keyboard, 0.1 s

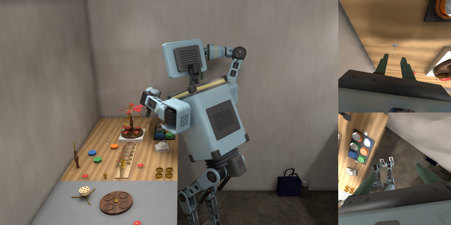R 197 591 2110, 0 100 0, 74 0 68, 110. L -203 903 2167, -35 93 9, -27 -1 -96, 34. Base. Camera 1779, -1 38 93, 100 3 0

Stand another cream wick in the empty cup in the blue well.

L> f3
